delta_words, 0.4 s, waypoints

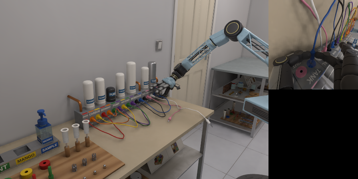R 190 567 1490, -64 67 -37, -44 -72 -54, 8, tips 0 -18 157, 30 94 177, 0 13 160, -30 94 177. Base. Camera 1415, 0 33 95, 100 0 0

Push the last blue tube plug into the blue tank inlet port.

R left 10 away 10 tipaway 0 close 8t500511493i500500500m500482490r500500500 B500500500
